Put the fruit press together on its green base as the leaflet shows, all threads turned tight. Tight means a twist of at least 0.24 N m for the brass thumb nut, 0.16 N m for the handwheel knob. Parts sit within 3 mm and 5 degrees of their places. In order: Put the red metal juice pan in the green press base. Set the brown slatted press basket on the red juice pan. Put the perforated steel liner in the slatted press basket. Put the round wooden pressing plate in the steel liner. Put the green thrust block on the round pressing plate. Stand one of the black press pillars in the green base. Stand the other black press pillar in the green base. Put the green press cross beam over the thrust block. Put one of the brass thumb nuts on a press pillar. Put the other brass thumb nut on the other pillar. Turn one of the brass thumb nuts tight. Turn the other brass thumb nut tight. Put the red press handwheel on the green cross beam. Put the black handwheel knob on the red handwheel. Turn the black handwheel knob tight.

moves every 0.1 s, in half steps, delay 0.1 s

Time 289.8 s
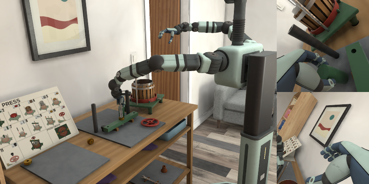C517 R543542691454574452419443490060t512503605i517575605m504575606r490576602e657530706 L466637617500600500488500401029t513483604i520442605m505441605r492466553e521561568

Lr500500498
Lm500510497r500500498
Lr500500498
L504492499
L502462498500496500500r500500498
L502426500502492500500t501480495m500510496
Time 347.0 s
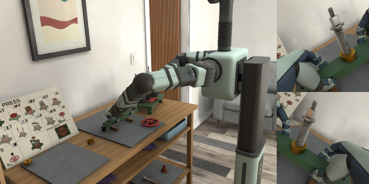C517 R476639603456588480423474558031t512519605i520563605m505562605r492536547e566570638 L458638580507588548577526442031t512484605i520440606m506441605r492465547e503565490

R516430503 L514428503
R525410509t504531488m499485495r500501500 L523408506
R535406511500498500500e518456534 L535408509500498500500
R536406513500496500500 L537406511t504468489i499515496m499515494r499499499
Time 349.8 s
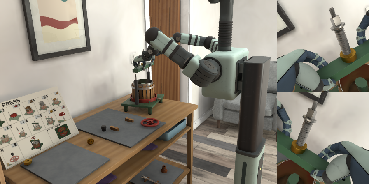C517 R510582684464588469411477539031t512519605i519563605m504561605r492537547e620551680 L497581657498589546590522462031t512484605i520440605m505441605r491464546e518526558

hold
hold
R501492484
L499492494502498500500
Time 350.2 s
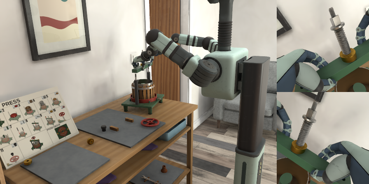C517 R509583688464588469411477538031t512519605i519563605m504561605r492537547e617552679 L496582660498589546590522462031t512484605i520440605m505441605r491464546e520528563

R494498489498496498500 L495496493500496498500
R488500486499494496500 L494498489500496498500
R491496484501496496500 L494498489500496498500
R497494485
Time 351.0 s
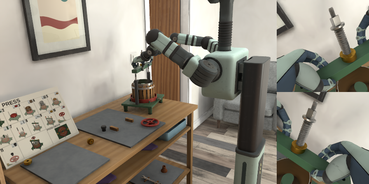C517 R508583687466589468409478536031t512519605i519563605m504561605r492537547e615551678 L496583659498589546591521464031t512484605i520440605m505441605r491464546e520528563

R499508494 L498506498
R500506490 L499506496
R500506488 L499504494
R500504488 L499502494
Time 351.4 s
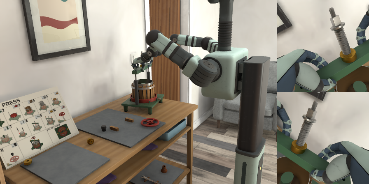C517 R508585687466589468409478536031t512519605i519563605m504561605r492537547e615552679 L496585660498589546591521464031t512484604i520440605m505441605r491464546e520529563

hold
L501496494
hold
hold
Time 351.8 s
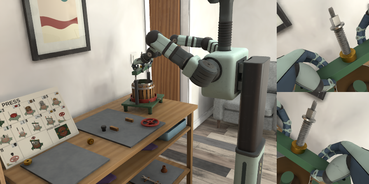C517 R507586687466589468409478536031t512519605i519563605m504561605r492537547e615552679 L496586660497589546591521464031t512484604i520440605m505441605r491464546e519529564

R502508488 L501506494
R502520488 L501516494
R500522488 L501520494t507468489
R502518488 L501514494
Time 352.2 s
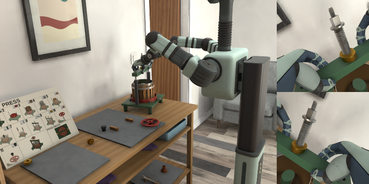C517 R507588687466588468409478536031t512519605i519563605m504562605r492537547e616554679 L496588660497589546591521464031t512484604i520440605m505441605r491464546e519530564

L501506494
hold
hold
R499502494 L498500498
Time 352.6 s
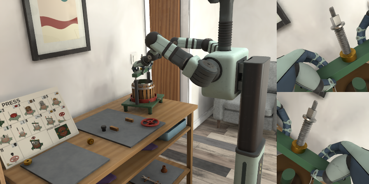C517 R507590687466588468410478536031t512519605i519563605m504562605r492537547e616555679 L495590660497589546591521464031t513484605i520440605m505441605r491464546e518531564

R497500495 L498498500
R503500493 L502500498
R507498487 L505498493
R502496488 L501496494502500500500
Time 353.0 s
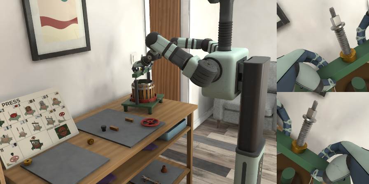C517 R507591688466589468409479536031t512519605i519563605m504562605r492537547e615555679 L496590660498589546591521464031t512484605i520440605m505441605r491464546e519532565

R496496489 L497494495
R501494486 L500492492
R505494483 L504494489
R501496486 L500494492
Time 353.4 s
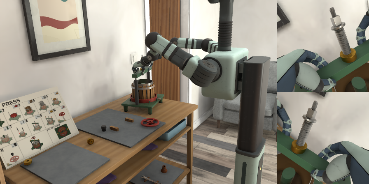C517 R507591687466589468409478536031t512519605i519563605m504562605r492537547e616555679 L496591660498589546591521464031t513484605i520440605m505441605r491464546e518532564

R496496487 L495494493
R501494484 L500492490
R505494483 L506494489
R505496487 L503494493
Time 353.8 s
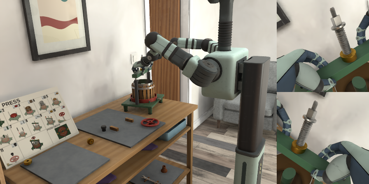C517 R507591687466589468410478537031t512519605i519563605m504562605r492537547e616555679 L495591659498589546591521464031t513484605i520440605m505441605r491464546e518531564

R502496490 L503494496
hold
R502496490
hold
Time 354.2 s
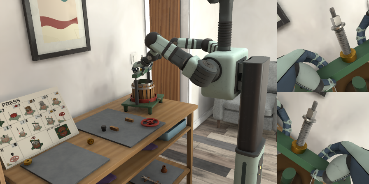C517 R507591687466589468409478536031t512519605i519563605m504562605r492537547e616555679 L495591659498589546591521464031t513484605i520440605m505441605r491464546e518531564

hold
R502506490 L501504496500500498500e493518505
R502516490499500496500 L501514496
R500520490 L501518494500500498500
R500516488 L501514494
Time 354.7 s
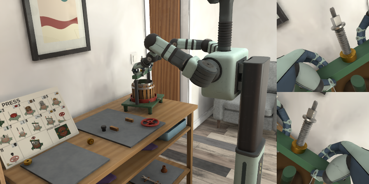C517 R507594687467589468409480537031t512519605i519563605m504562605r492537547e615555679 L495593660499589546591520464031t513484605i520440605m505441605r491464546e517533564

R502508488500498500500 L501506494
hold
hold
R500502488t501516496i499492499m501492498 L501500494t503483496i499508498m500508497
Rt499500500i500499500m500499500 Lt499500500i500501500m500501500
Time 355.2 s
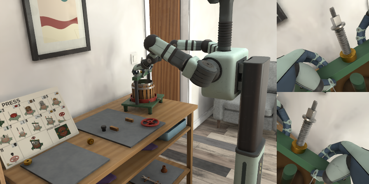C517 R507595687467589468409479537031t512519605i519563605m504562605r492537547e615556679 L495595660499589546591520464031t513484605i520440605m505441605r491464546e517535565

Rt500499500i500501500m500501500 Lt500501500i500499500m500499500
hold
Rt501500500i500501500m500501500 Lt501500500i500499500m500499500
Rt501499500 Lt501501500i500499500
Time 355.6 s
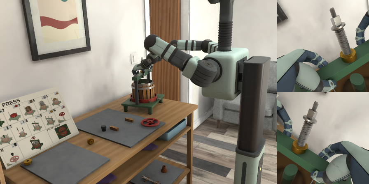C517 R507595687467589468409479536035t511517605i519565605m504564606r492537547e615556679 L495595660499589547591520464035t512486605i520438605m505439605r491464546e517535565

Rt501495500i500504500m500504500 L501500496t501505500i500496500m500496500
Rt501491500i501509500m500508500r500499504 L501500496t500506500i500491500m500491500r500501504
R503500496t500490499i501511499m500510499 Lt500507500i500489500m500489500r500501505
Rt500493500i501506500m501505500r500499504 Lt500504500i500493500m500493500r500500505
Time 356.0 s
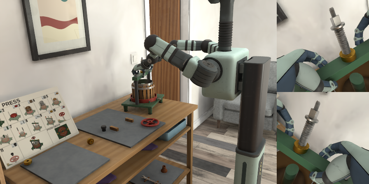C517 R507596686468589467409480536043t512513605i519570606m504568606r492536548e615557679 L496595660499589546591520464043t513490605i520434605m505435606r491464547e517535565

Rt500497500i500501500m501501500r500499504 Li500498500m500498500r501501504
Ri500497500m501498500r500499504 Li500501500r501501504
Ri500497500r500499503 Lt500499500
Ri500497500r500499502 Lt500499500i500501500r500501502
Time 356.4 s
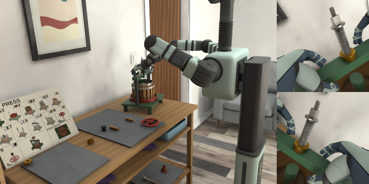C517 R507596686468589467409480536055t512506605i520575605m505573605r492535553e615557679 L496595660499589546591520464054t513494605i520427605m505428606r492465553e517535565

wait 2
Ri500499500
hold
R499498494 L499498494
R497498493 L498498491
hold
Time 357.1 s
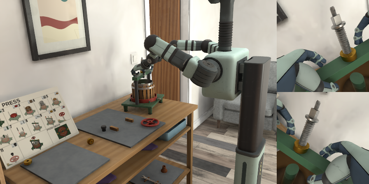C517 R507596686468589467409480536053t512506605i520572605m506572605r492534555e615557679 L495595659499589546591520464052t513493605i520428605m505428606r492466555e517535565

hold
hold
hold
R511466496501492506500t500496500i500504500m500504500 L498466491494508501500t500504500i500496500m500496500
R525436495502484513500 L491436482489514504500t500507500i500493500m500492500
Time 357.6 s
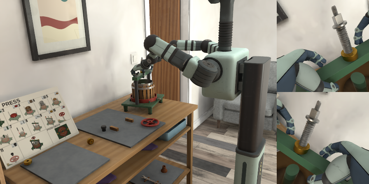C517 R507596686468589467409480536053t512506605i520572605m506572605r492534555e614557679 L495595659499589546591520464052t513493605i520428605m505428606r492466555e516535564

R559438491503482515500 L476436453489514504500t500510500i500490500m500490500
R592458485501482515500e591514515 L464458422489512502500t500509500i500492500m500492500
R607468486501482515500 L453472406491510502500
R607472486501480515500 L451480403491510502500e466492410
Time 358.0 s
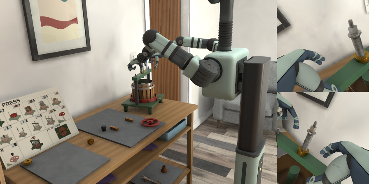C517 R516586685464587465408472526060t512503605i520575605m506576605r492534555e628556681 L492585652501592540587519455069t513501605i520419606m505420606r492466555e514527554

R605472485501480516500 L449486403491510502500
R604470487501480516500 L449484403491510502500
R606468488501478516500 L451482403491510502500
R606468488501478516500 L453484404491510502500
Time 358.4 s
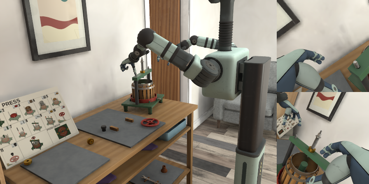C517 R541579682458582461409459511060t512503605i520575605m506576605r492534555e651559680 L480581629502594533582518446076t513505605i520416605m505417606r492466555e508525533

R606468488501476516500 L453488404492510500500
R602466487501476516500 L453492406492508500500e494518426
R594470489499478516500 L449500403491508502500
R579474491499482514500 L449506403491510502500
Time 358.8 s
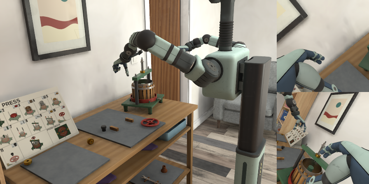C517 R564572680455577455415448496060t512503605i520575605m506576605r492534555e668563674 L470578609503596527578515439076t513505605i520416605m505417606r492466555e507527515

R546484492 L453516404491510502500
R517494497500496502500 L453522404491508502500
R500498498 L452532408491508502500
L454538412492508500500
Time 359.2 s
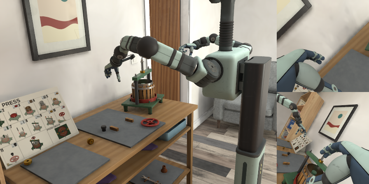C517 R575569679454574451419442489060t512503605i520575605m506576605r492534555e675564670 L460582588503598522573513433076t513505605i520416605m505417606r492466555e508532500

L456542410492508500500
L460540411491508502500
L460542409491508502500e502534470
L458542411491508502500
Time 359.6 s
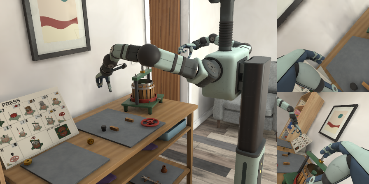C517 R574569679454574451419442489060t512503605i520575605m506576605r492534555e674564670 L450591570503599516569510428076t513505605i520416605m505417606r492466555e508539491

L458544413491508502500
L459546415491510502500
L462554420491510502500
L467564427491508502500
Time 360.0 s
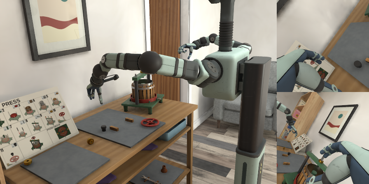C517 R574569679454574451419442489060t512503605i520575605m506576605r492534555e674565670 L440600551502599510563507423076t513505605i520416605m505417606r492466555e509545487

L473578440491508502500
L482590456491508502500
L491600474494508501500
L498600489496508501500
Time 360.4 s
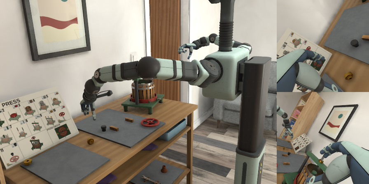C517 R574569679454574451419443489060t512503605i520575605m506576605r492534555e674565670 L434617538501600504558503419076t513505605i520416605m505417606r492466555e506550488

L503592496496506501500
L504576499495504503500
L504542501
L504512501
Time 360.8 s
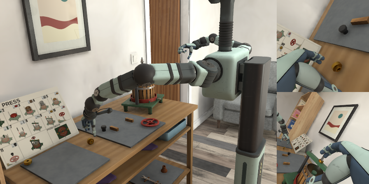C517 R574569679454574451419443489060t512503605i520575605m506576605r492534555e674565670 L433637537500600500554500416076t513505605i520416605m505417606r492466555e503557492

hold
hold
hold
hold
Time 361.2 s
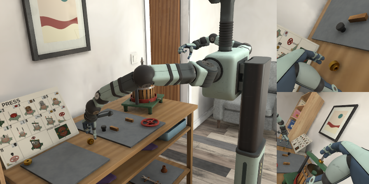C517 R574569679454574451419443489060t512503605i520575605m506576605r492534555e674565670 L433639537500600500554500416076t513505605i520416605m505417606r492466555e503558492

R502500500 L502498500
hold
L502498500
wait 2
L500518508500504500500
L499538516500506500500
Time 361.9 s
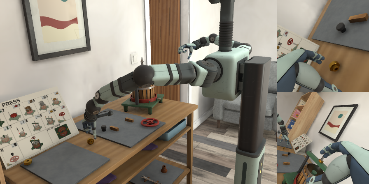C517 R575569679454574451419443489060t512503605i520575605m506576605r492534555e674565670 L433639538499600500554500416076t513505605i520416605m505417606r492466555e503558492

L500544512500504500500
L501534504500502500500
L507520495
L508508489
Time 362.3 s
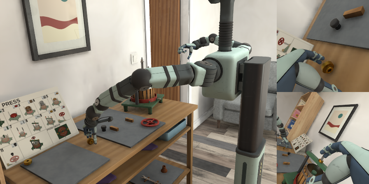C517 R574569679454574451419443489060t512503605i520575605m506576605r492534555e674565670 L432648540500600499551499414076t513505605i520416605m505417606r492466555e500563497

R504498499 L509502485
L509498487
L510498488
L510498488
